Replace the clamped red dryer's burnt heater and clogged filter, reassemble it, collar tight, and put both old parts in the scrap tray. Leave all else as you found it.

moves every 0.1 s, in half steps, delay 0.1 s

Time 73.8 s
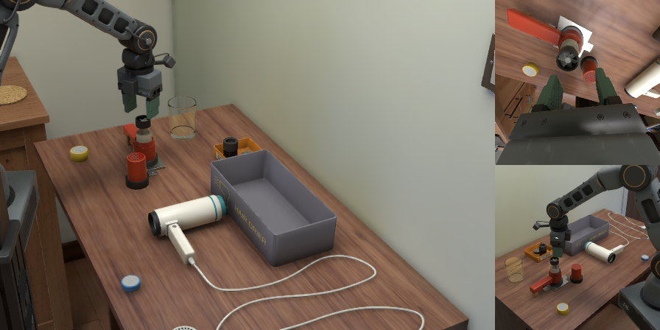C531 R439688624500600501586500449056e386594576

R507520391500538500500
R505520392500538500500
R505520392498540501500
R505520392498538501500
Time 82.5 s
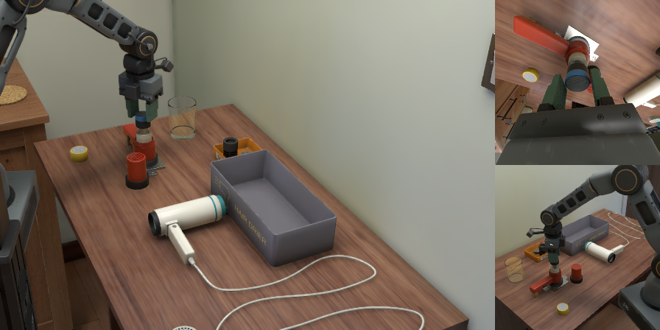C531 R439694633501600500591500459047e389598582

R500500500
hold
R500494500
R500480500
R499472492500492500508
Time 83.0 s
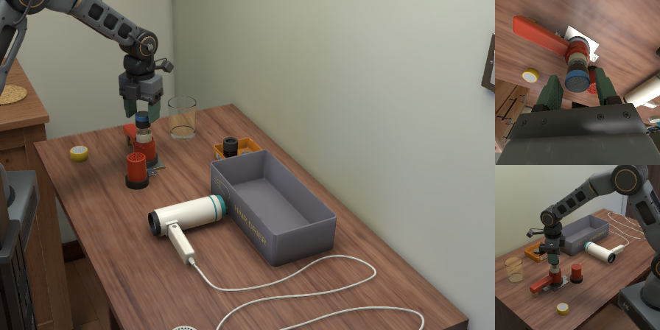C531 R439694633501600500591500459055e389598582

R498474477500476500500
R498486465501462502500
R498504458501454502500
R496518455500452500500
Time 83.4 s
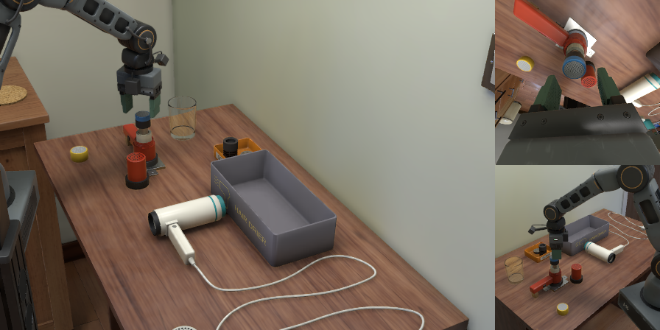C531 R438689629500600501597500474063e387595578

R496522455499450498500
R496522455500450500500
R496522455498450501500
R496524455500450500500
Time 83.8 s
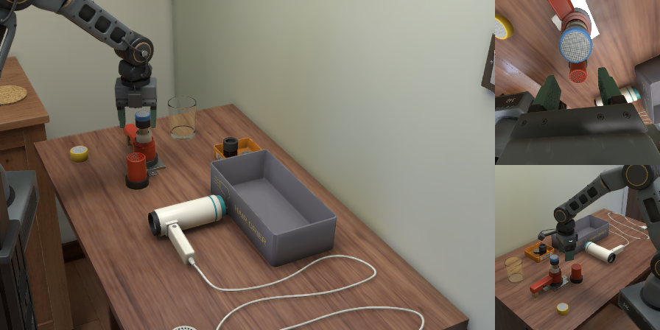C531 R437694619500600501599500511063e386594575

R494530455500452500500
R496534465500464500500
R500534481500478500500
R500524494
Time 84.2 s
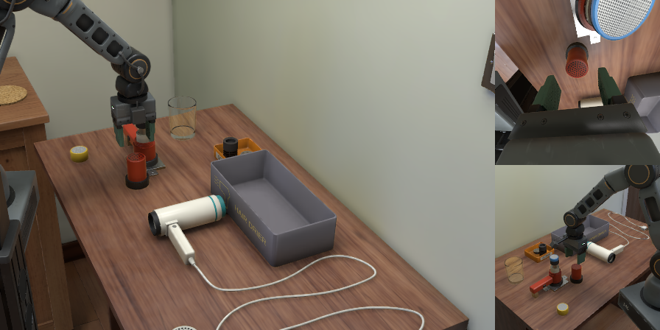C531 R437700610500600500590500544063e387593572

R500512500
hold
R500500500
hold
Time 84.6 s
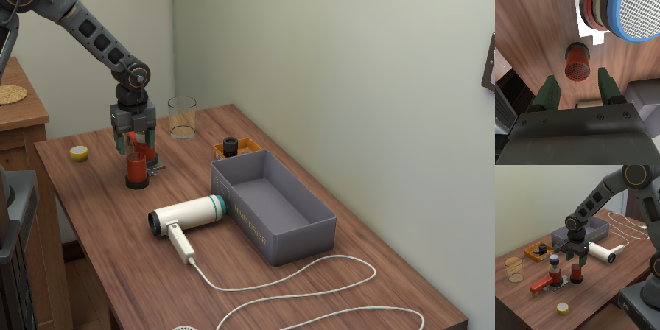C531 R437703609500600500588500547063e389594573

hold
R500512500
R499528498
R499538498
R499540498
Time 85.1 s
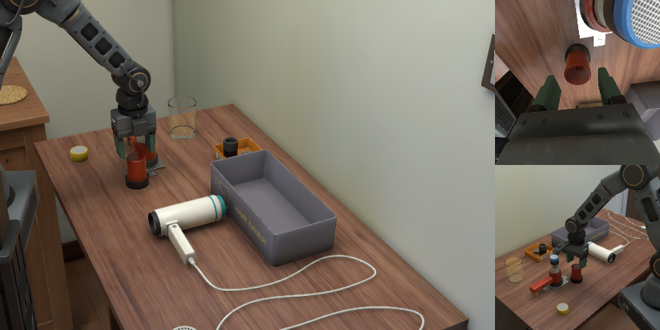C531 R437707609500600500588500547063e390595574

R500538500
R500536500
R500530500
R500524500
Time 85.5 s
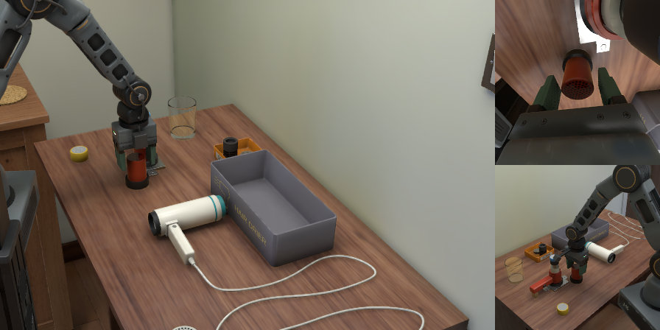C531 R437715609500600500588500547063e395599578

R500514500
hold
hold
R500500500500500500478
hold
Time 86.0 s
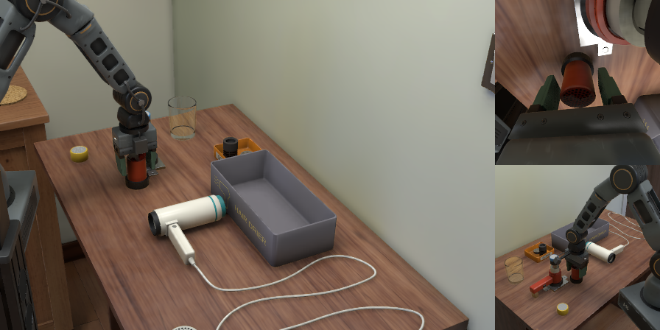C531 R437718609500600500588500547063e397600579

hold
hold
hold
hold
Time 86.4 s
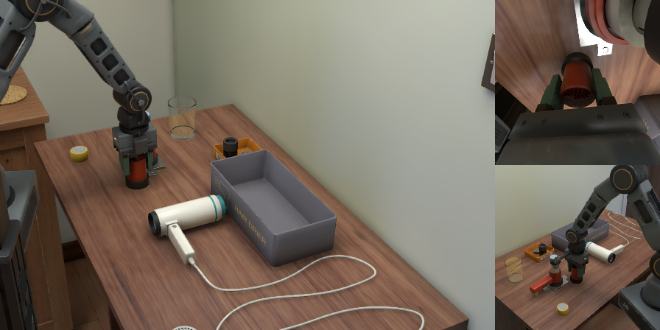C531 R437718609500600501588500547046e397600579

hold
R500500500500500500494
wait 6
R500484500
R500466500
R500438500
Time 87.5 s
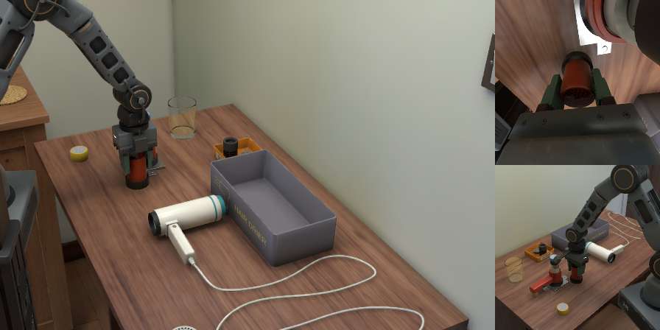C531 R437716609500600501588500547046e396600578

R500416500
R501402502500498500500
R501402508498496501500
R502404523498490501500
